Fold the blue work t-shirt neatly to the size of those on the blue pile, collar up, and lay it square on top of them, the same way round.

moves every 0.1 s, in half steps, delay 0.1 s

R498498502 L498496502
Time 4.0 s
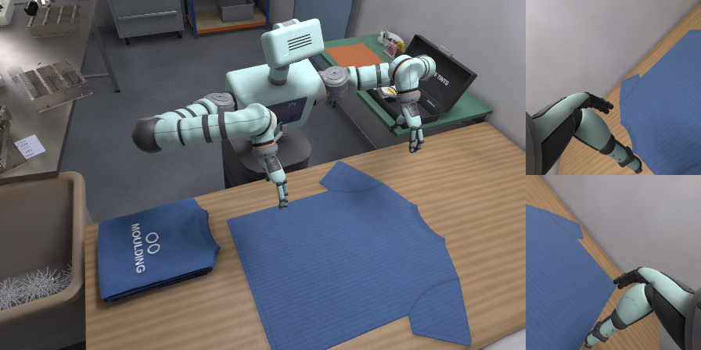C549 R517675390500600500541500409081t513490603i518589604m503590605e433644411 L616666437500600500459500591081t513510603i518411604m503410605e648650514

B496500499
B487500498
B475500496
B464500494
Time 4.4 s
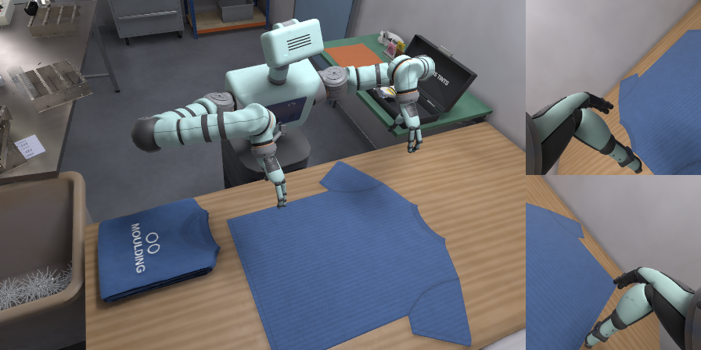C549 R516675392500600501541501409081t513490603i518589604m503590605e432644414 L614667439500600501459499591081t513510603i518411604m503410605e647650516

B453500493
B445501492
B440501491
B438500490
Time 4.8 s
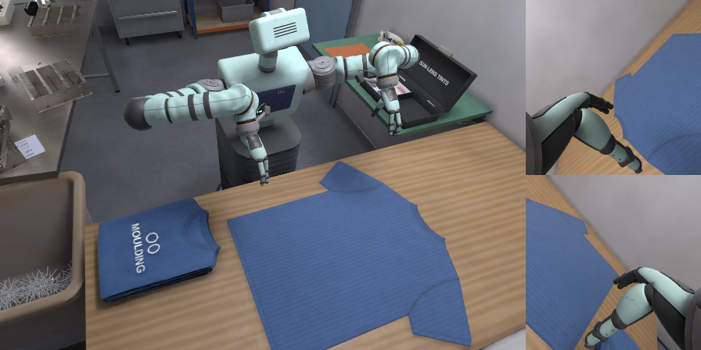C549 R503674414500600500539500408081t513490603i518589604m503590605e422644434 L603666458500600500461500592081t513510603i518411604m503410605e639649532

B438500490
R500498498 B441501491
B445501492
L502500500 B453500492
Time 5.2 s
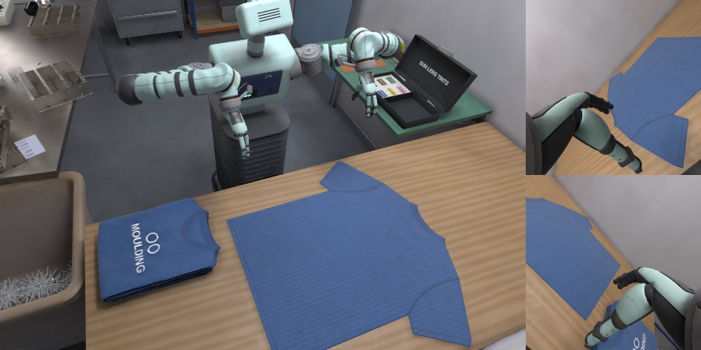C549 R490674438500600500536500407081t513490603i518589604m503590605e409644461 L590666480500600500464500593081t513510603i518411604m503410605e629650552

B464500494
B475500496
B487500498
hold
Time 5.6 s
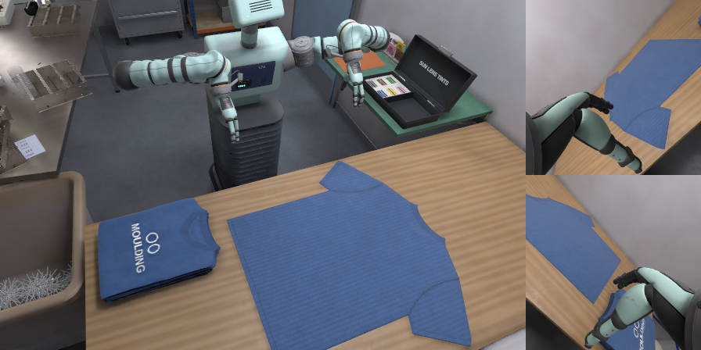C549 R482674452500600500534500406081t513490603i518589604m503590605e401644478 L584666492500600500465500594081t513510603i518411604m503410605e623650565

hold
hold
hold
hold
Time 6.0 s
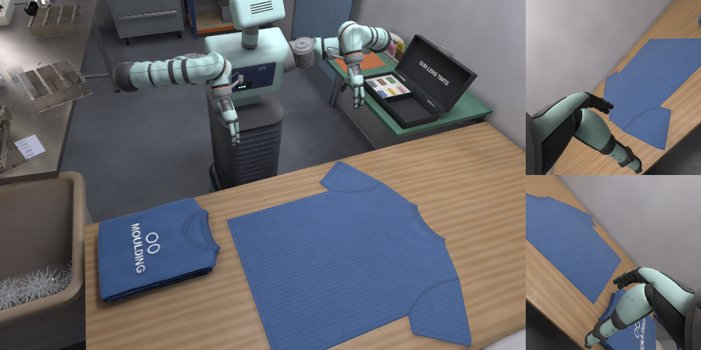C549 R483675451500600501534501406081t513490603i518589604m503590605e401644479 L585667491500600501465499594081t513510603i518411604m503410605e622650566

hold
hold
hold
hold
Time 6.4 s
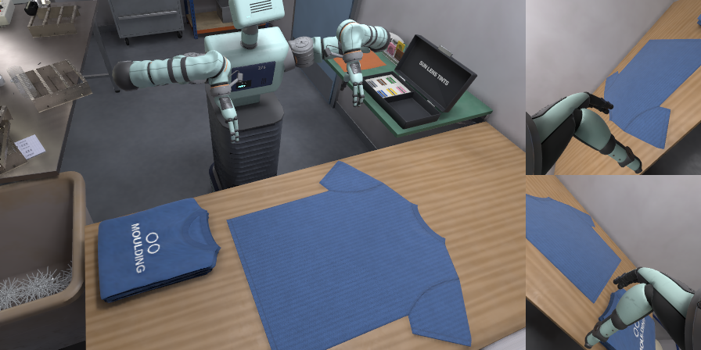C549 R483674452500600500534500406081t513490603i518589604m503590605e401644479 L584666492500600500465500594081t513510603i518411604m503410605e622650566

R501498504502500498500
R508500509505500493500
R519506513512500488500e503504495
R530510519519500480500e505504495
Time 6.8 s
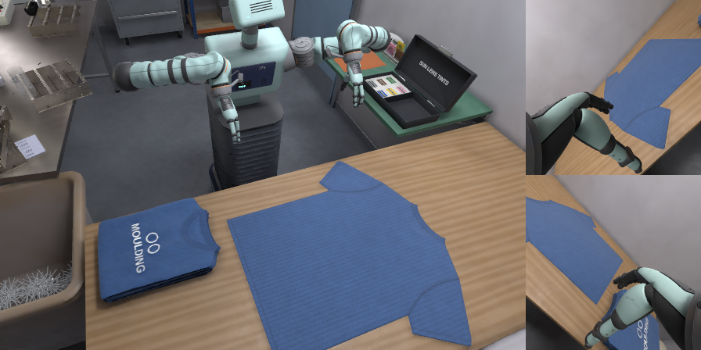C549 R484675453503600503534502406081t513490603i518589604m503590605e401644479 L584666492500600500465500594081t513510603i518411604m503410605e622650566

R539512525526500473500e505510493
R548512530534502465500e505510493
R557506536543506458500e505510493
R564498541552512452500e506514491
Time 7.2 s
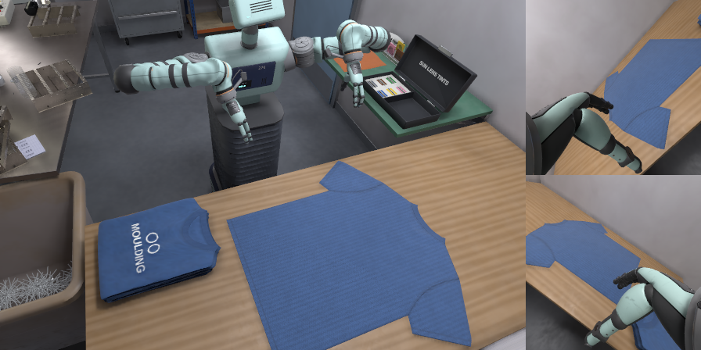C549 R495678459525593525535515408081t513490603i518589604m503590605e401645478 L584666491500600500465500594081t513510603i518411604m503410605e622650566

R571486544563518446500e508518488
R572470540575524442500e508520488
R572452528586532438500e504522489
R567438508598540434500e504526489
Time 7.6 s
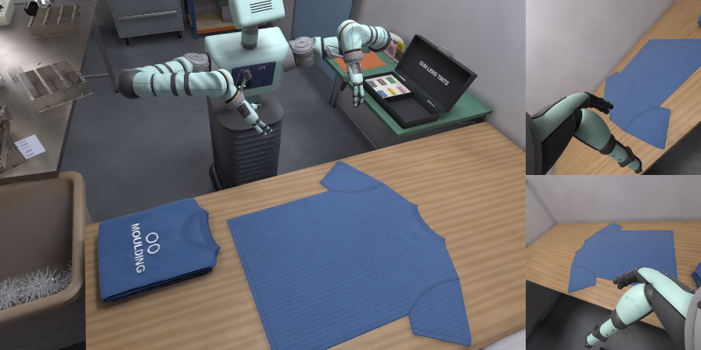C549 R512673468563553556534546418081t513490603i518589604m503590605e403648476 L584667492500600500465500594081t513510603i518411604m503410605e622650566

R558424482608546432500e504528487
R544420449618552434500e506526487
R524428417628558434500e504528489
R504450386637562435500
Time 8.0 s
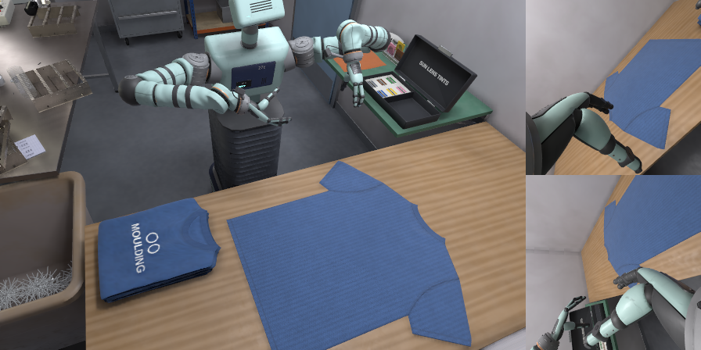C549 R524654461588470536544581461081t513490603i518589604m503590605e404653474 L584667492500600500465500594081t513510603i518411604m503410605e622650566

R484478367641564434500
R465514362641566436500 L498496502
R448548369639566438500
R434578384637566439500
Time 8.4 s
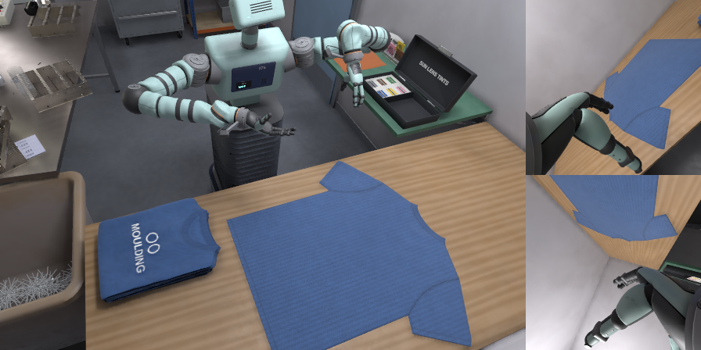C549 R519652429558442443577562515081t513490603i518589604m503590605e406659471 L584666491500600500465500594081t513510603i518411604m503410605e622650566

R424596404633568437500
R420600429627568437500
R420594453618570434500
R427582477608572434500
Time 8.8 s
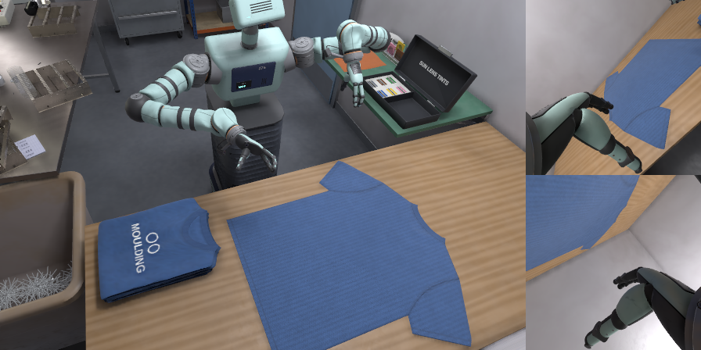C549 R501675408502513401600504503081t513490603i518589604m503590605e406667470 L584666492500600500465500594081t513510603i518411604m503410605e622650566

R434568494598570436500
R445554508589568439500
R454540516578564447500
R463528523567558455500e506506497
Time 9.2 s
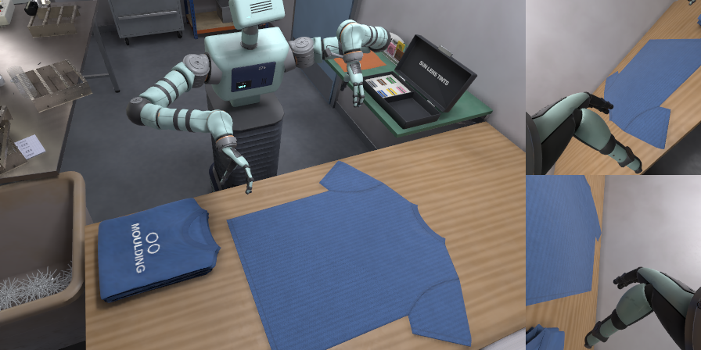C549 R487692408482579441580478445081t513490603i518589604m503590605e406671470 L584666492500600500465500594081t513510603i518411604m503410605e622650566

R472520527556552461500e506512497
R478514526547544469500e502510500
R484508523540536476500e502506500
R487504521531530482500e506506497
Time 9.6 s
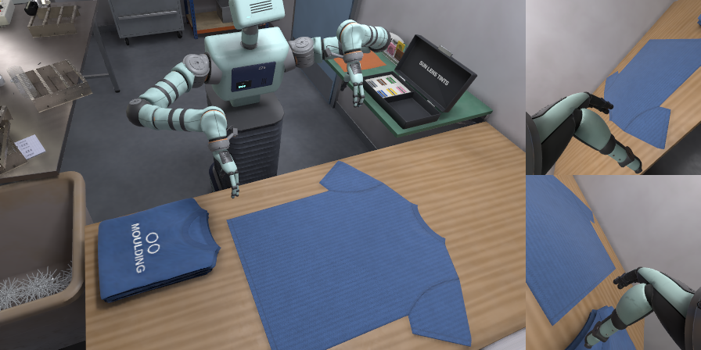C549 R482698414492598484549490413081t513490603i518589604m503590605e406672470 L584666491500600500465500594081t513510603i518411604m503410605e622650566

R491502516522522488500e504506497
R496500509515514491500e504504497
R497498507
hold
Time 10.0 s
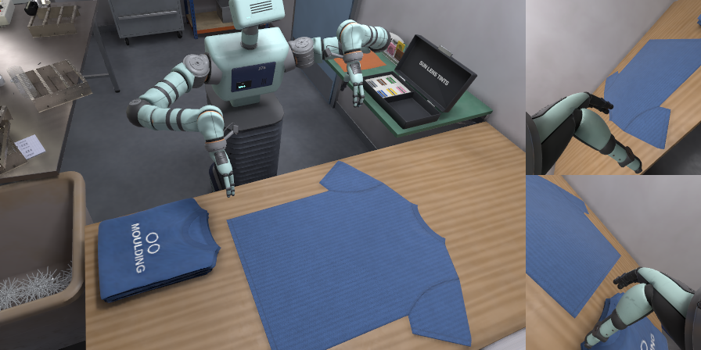C549 R480699418500600500535500406081t513490603i518589604m503590605e406673470 L584666491500600500465500594081t513510603i518411604m503410605e622650566

hold
hold
hold
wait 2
R499494504
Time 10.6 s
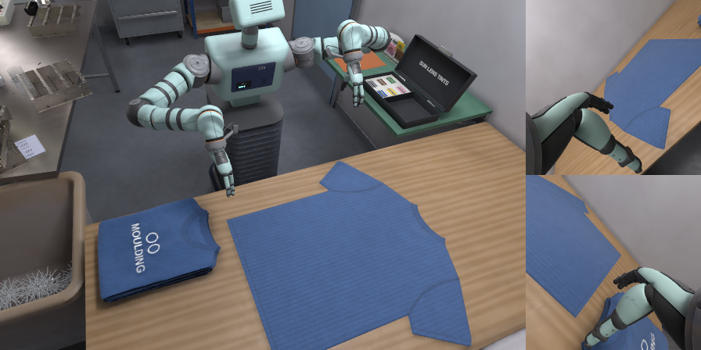C549 R480699418500600500535500406081t513490603i518589604m503590605e406673470 L584666492500600500465500594081t513510603i518411604m503410605e622650566

hold
hold
hold
R502506498t500505501i500495501m500494500 L500516500500502500500t500495501i500505501m500506500
R503516493t500511501i500489501m500489500 L501534496500504500500t500489501i500511501m500511500
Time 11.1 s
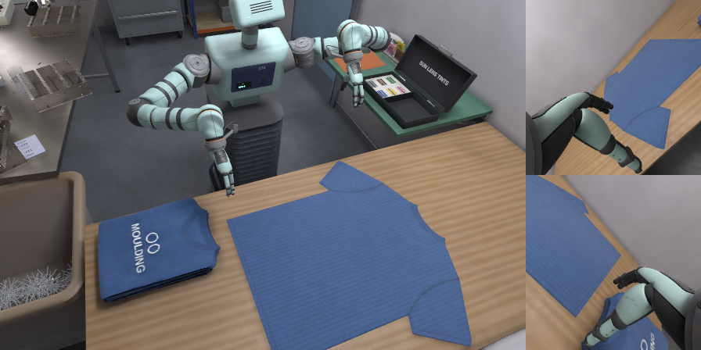C549 R480698418500600500535500406081t513490603i518589604m503590605e405672470 L584666492500600500465500594081t513510603i518411604m503410605e622650566

R504524489i500488501m500488500 L503544493500506500500t500489501i500512501m500512500
R504526489t500512500i500488500m500488500 L505552493500508500500t500487500i500512500m500512500
R506530489t500512500i500489500m500488500 L505560493500510500500t500489500i500511500m500512500
R506534489t500512500i500489500m500488500 L503564491498510500500t500488500i500511500m500512500
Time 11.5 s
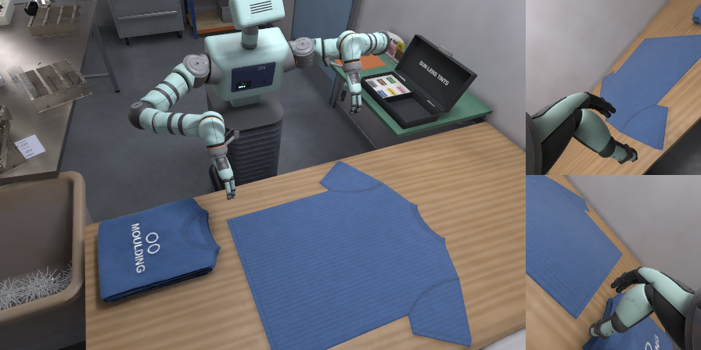C549 R481704416500600500535500406063t513501604i518576606m503577605e407675469 L585676490500600501470499595062t513498605i518424606m503423605e624654567

R504536489500500500500t500506500i500498500m500498500 L502570489498510500500t500490500i500505500m500504500
R506540489t501517498i500490499m500495499 L504574489500510500500t500499500i500501500m500501500
R504542489t500503500i500497500m500496500 L506578489500510500500t500499500i500502500m500501500
R504542489t500508499i500493499m500495499 L504580489500512500500t501486498i500512498m500507499
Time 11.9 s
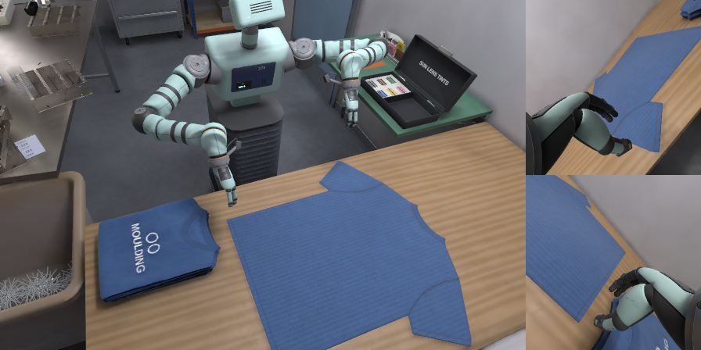C549 R483713413500600500535500406043t513513604i518567606m503569605e409680469 L586692487500600500477500597042t513487605i518433606m504432605e625662569

R504544491t499496500i500501500m500498500 L504580489500512500500t500499500i500502500m500502500
R503544493 L506580487498510500500t500492498i500505499m500504499
R501544496t500496501 L504578487498510498500t499506500i500495500m500499500
R502542498 L504576489500510498500
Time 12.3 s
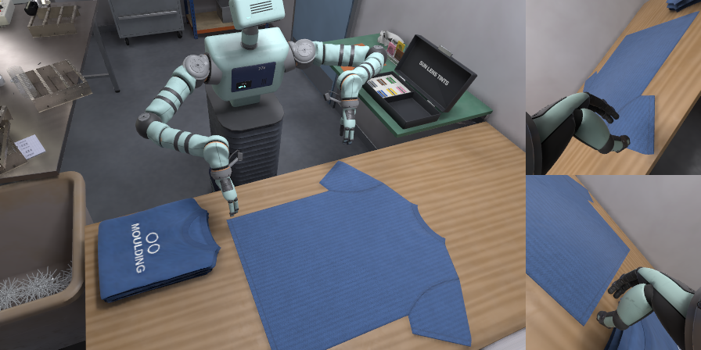C549 R484723410500600500535500406035t513516604i518563605m504564605e410686469 L587711484499600500486500599033t513482604i518438605m504436605e626671569

R500540498 L504572491500510500500i500496501
R500536498 L504566491500510500500
R500534500 L503560491498510500500
R500532500 L503554491498508500500
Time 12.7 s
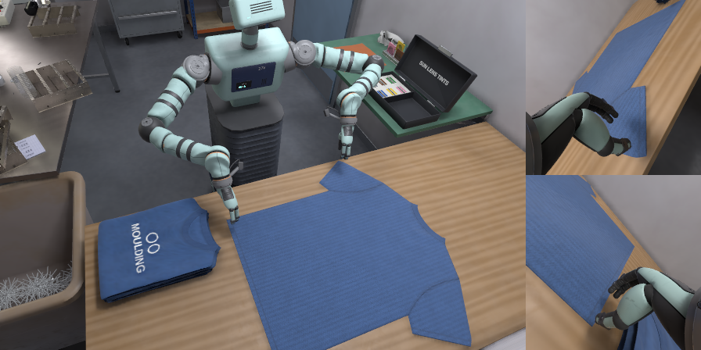C549 R484732409500600500535500406038t513514605i518564605m504564605e411691469 L588727481500600500494500600039t512486604i518435605m504435605e626681568

R500526500 L503546493500506500500
R498520502 L501538496500504500500
R498510502 L500520498
hold
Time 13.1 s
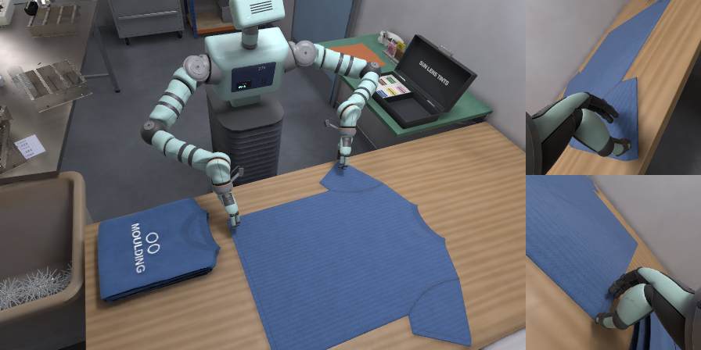C549 R484739409500600500535500406038t513514605i518564605m504564605e412694470 L589739479500600500499500600039t512487604i518435606m504435605e625688568

L500498502500502498500
hold
hold
hold
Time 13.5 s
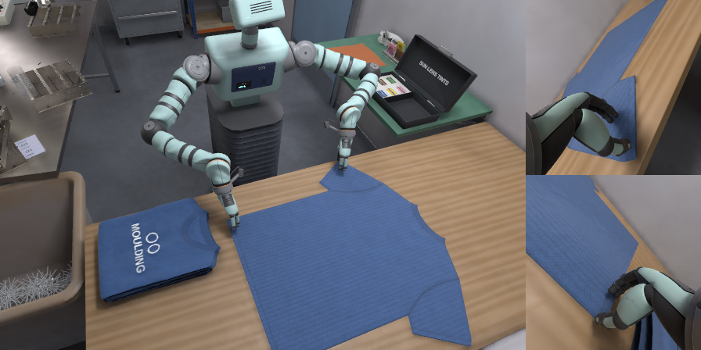C549 R484740409500600500535500406038t513514605i518564605m504564605e412695470 L589740479500600500500500600039t512487604i518435606m504435605e625689568

hold
L498494502
L498492502
L498494502
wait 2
